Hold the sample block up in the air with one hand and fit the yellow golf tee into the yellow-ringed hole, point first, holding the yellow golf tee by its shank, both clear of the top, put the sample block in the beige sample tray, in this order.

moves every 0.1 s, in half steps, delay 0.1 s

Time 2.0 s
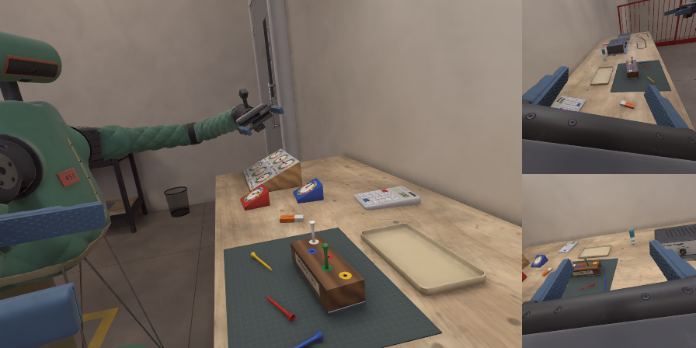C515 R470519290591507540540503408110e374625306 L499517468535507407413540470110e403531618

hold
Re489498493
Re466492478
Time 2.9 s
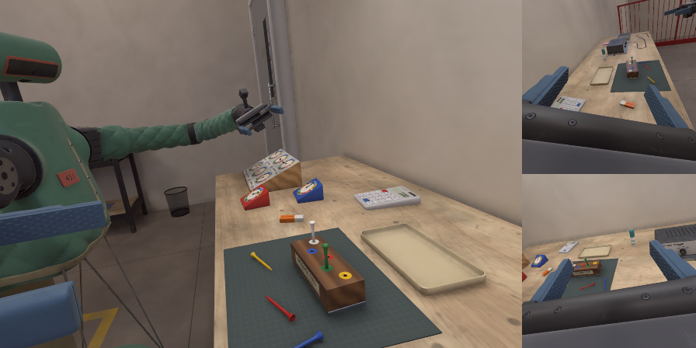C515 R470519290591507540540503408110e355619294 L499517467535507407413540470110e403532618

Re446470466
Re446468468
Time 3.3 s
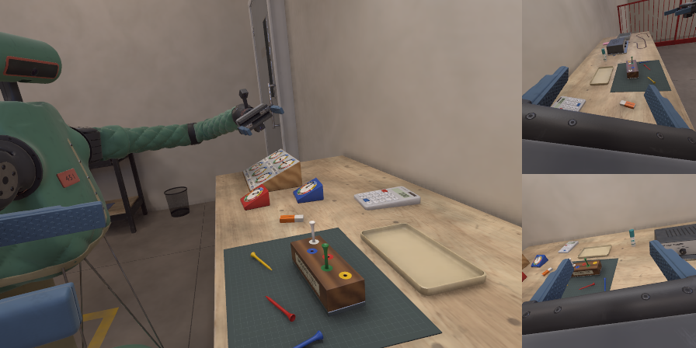C515 R470519290591507540540503408110e343612287 L499517467535507407413540470110e404532617

Re452462469
Re452460469
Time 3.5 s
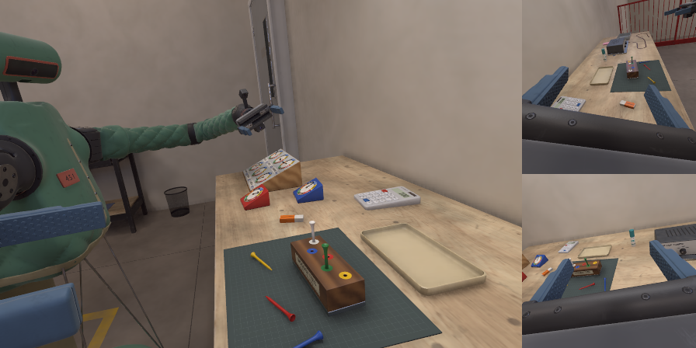C515 R470519290591507540540503408110e338608284 L499517467535507407413540470110e404532617

Re454458471
Re456458471
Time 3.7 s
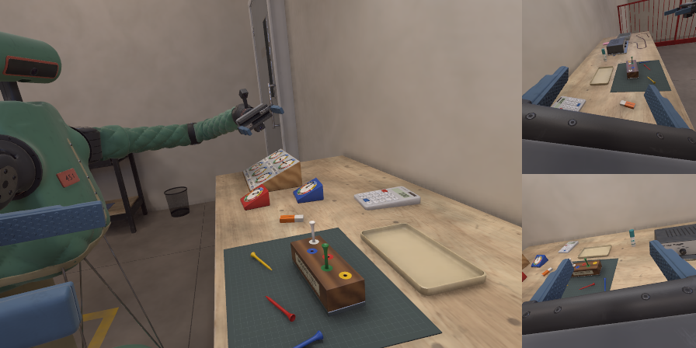C515 R470519290591507540540503408110e333604281 L499517467535507407413540470110e404532617

Re458456473
Re458454473
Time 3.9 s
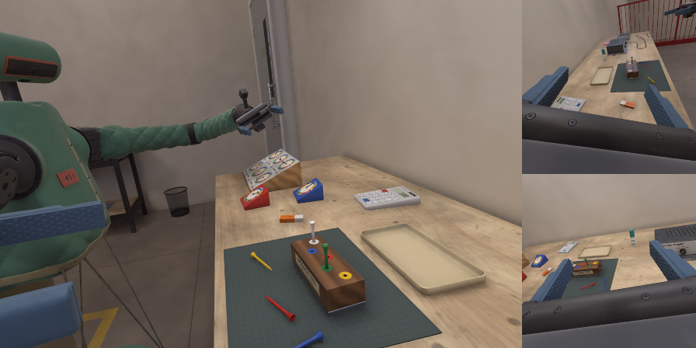C515 R470519290591507540540503408110e328600278 L499517467535507407413540470110e404532617

Re462454474
Re466456476
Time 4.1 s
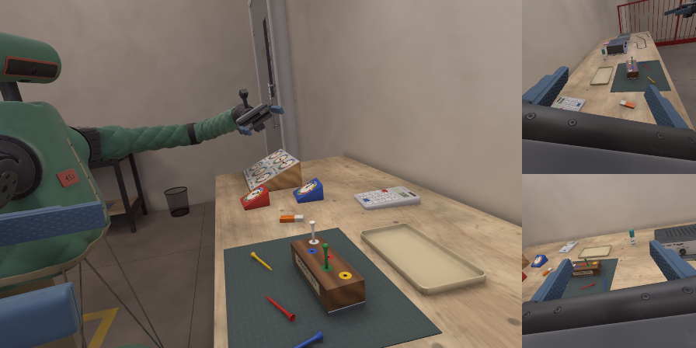C515 R470519290591507540540503408110e323595276 L499517467535507407413540470110e404532617

hold
hold
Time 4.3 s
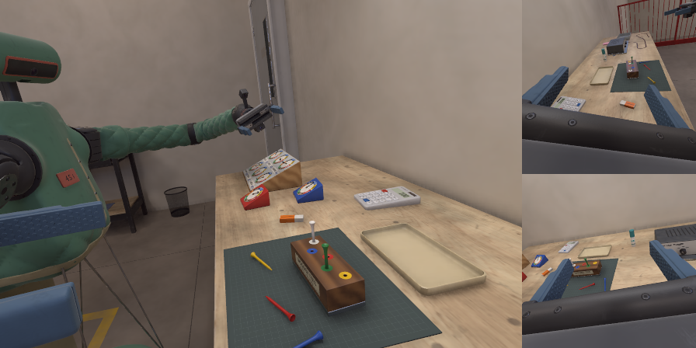C515 R470519290591507540540503408110e321592274 L499517467535507407413540470110e404532617

hold
R509502513e504490494
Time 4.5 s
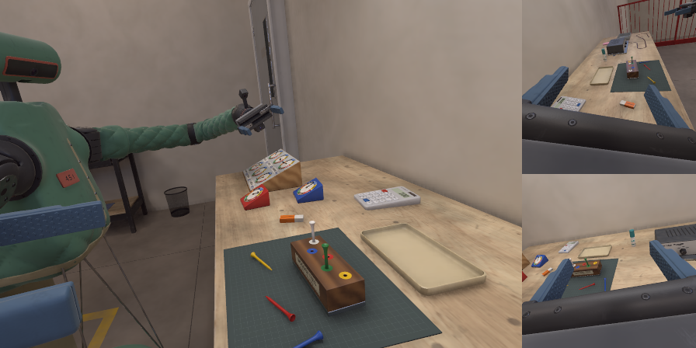C515 R470519290591507540540503408110e321592274 L499517467535507407413540470110e404532617

R520508527500502500500e505482488
R533516544500510506500e503466478
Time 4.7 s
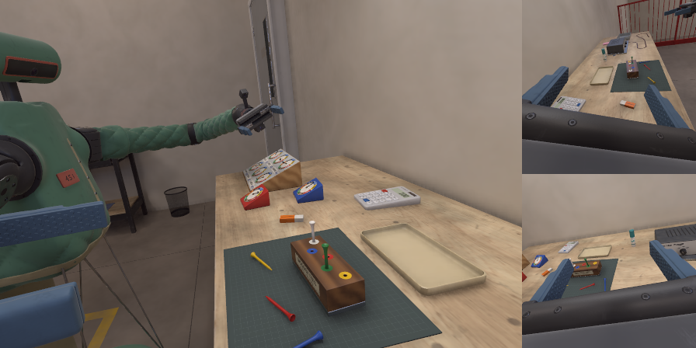C515 R472520292592507539539503408110e321591274 L499517467535507407413540470110e404532617

R540522559503520512500e504450468
R543522571503528516500e518444465
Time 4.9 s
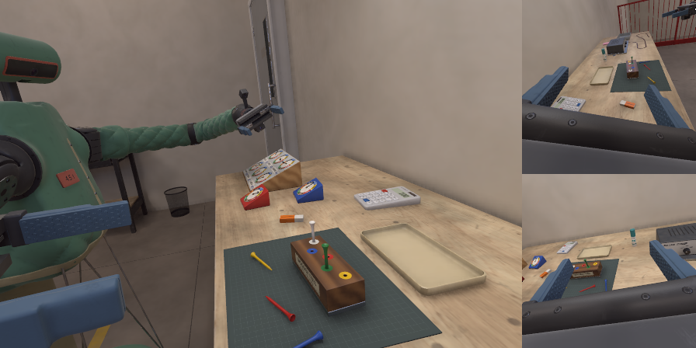C515 R476522296593510535535504406110e321586271 L499517467535507407413540470110e404532617

R539522576505532518488
R535518578505534518500
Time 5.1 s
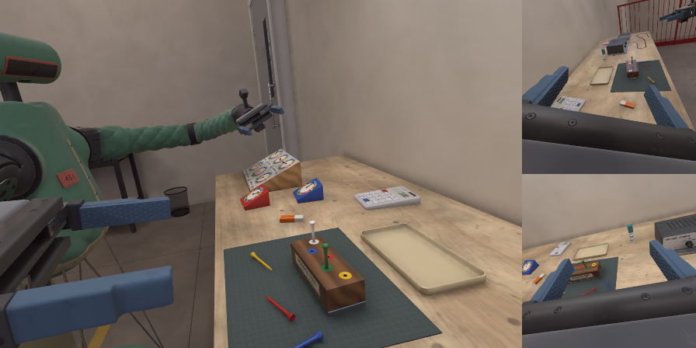C515 R481525304595515526525507403110e325581268 L499517467535507407413540470110e403532617

R529518578505534518476
R525516576503532518500
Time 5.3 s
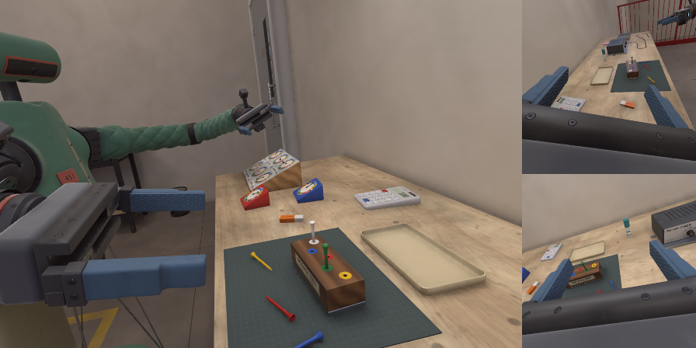C515 R484527312597521514512510401095e333580265 L499517468535507407413540470110e404532617

R521516579503532518487e604436465 L496496502
R517514577505532516500e603410459
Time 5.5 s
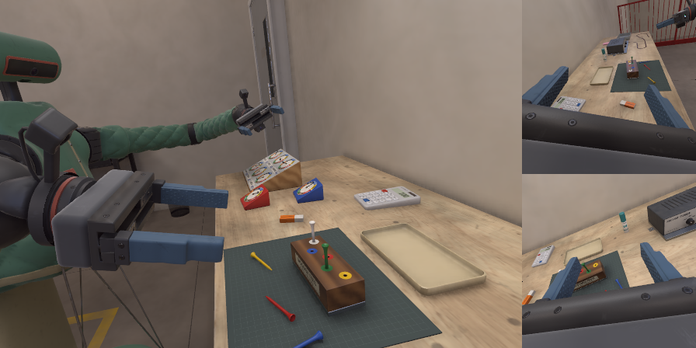C515 R487529320596527503500512401076e342574262 L499517467535507407413540470110e404532617

R513512575505530516488e609384459
R508512566503526514500
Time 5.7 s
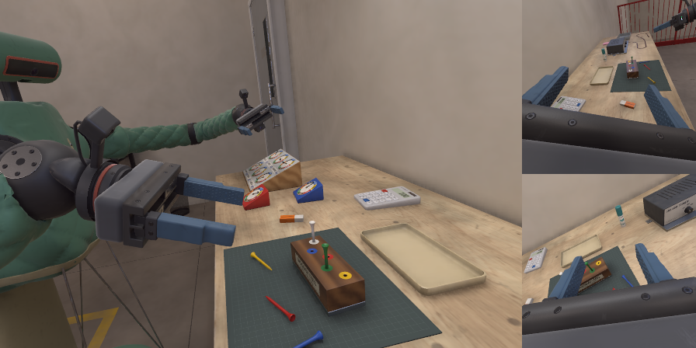C515 R490532330594534490485514402061e353564258 L499517467535507407413540470110e403532618

R506510558503522512500e596372474
R503510550503518512500e587376484
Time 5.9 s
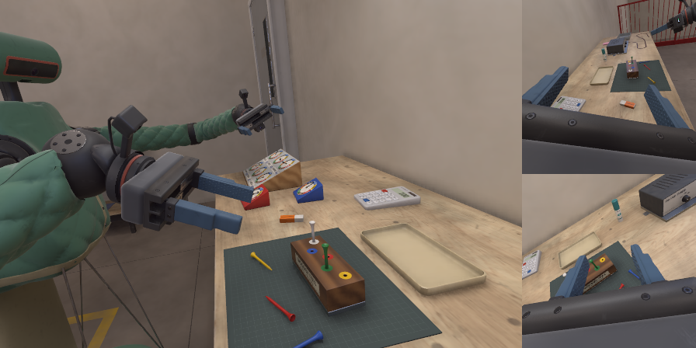C515 R490533335592537484478514403061e363552255 L499517468535507407413540470110e403532618

R503508546503518512489e585356486
R501504538503514508500e566342492
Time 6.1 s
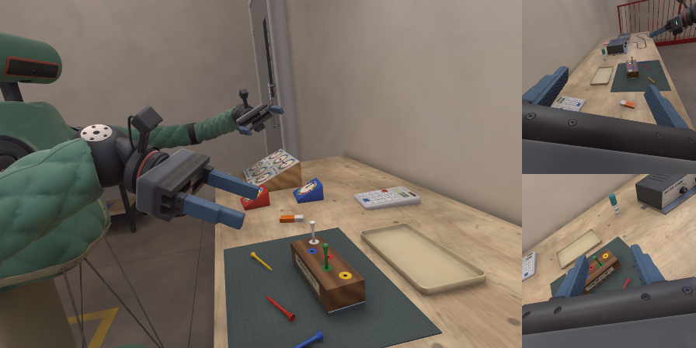C515 R491534340589541479471514405051e371538254 L499517468535507407413540470110e403531618

R498504528502512506500e552330501
R498504524503510508500e547320513
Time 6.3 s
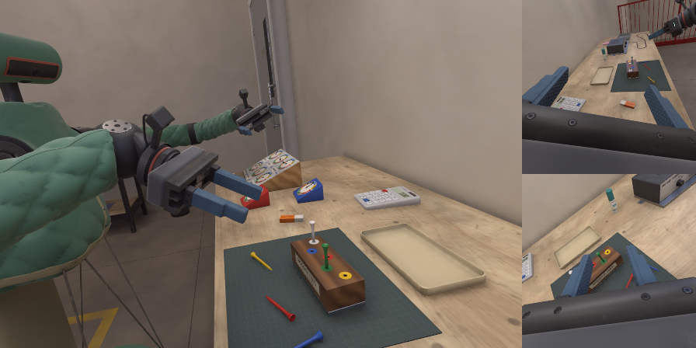C515 R492535344587543475466514407050e376523253 L499517467535507407413540470110e403531618

R498506526501510508500e552324523
R498504526500510506500e554346532
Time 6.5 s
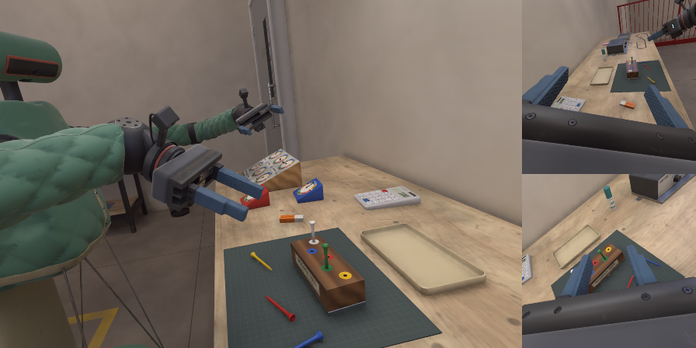C515 R492536346584545471462514409050e381506255 L499517467535507407413540470110e403532618

R498504532502510506488e563372542
R499508538503514508500e578370553
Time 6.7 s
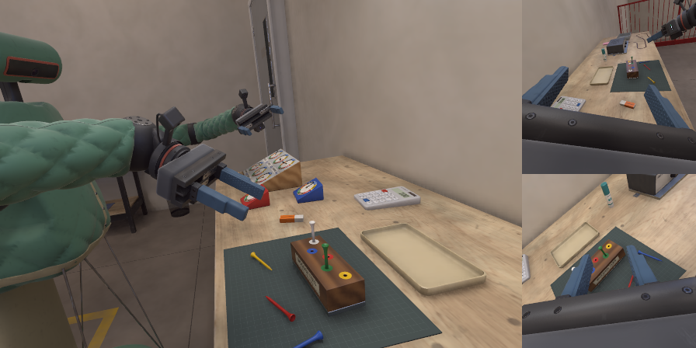C515 R492537350582547468457513411044e386494259 L499517468535507407413540470110e403531618

R499512546503518512500
R497512552503520512488
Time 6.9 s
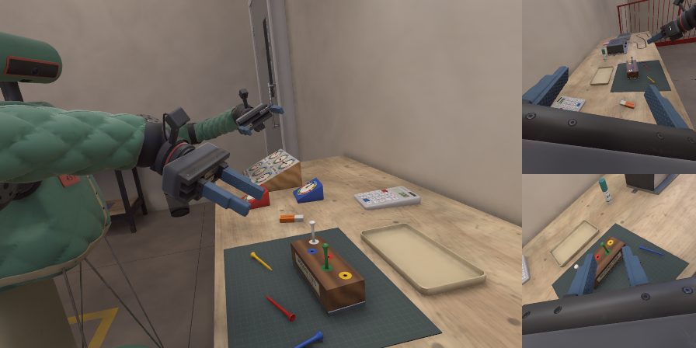C515 R492538353579550464453513413038e395480265 L499517467535507407413540470110e403531618

R496516558503522512500
R492524567505526516500
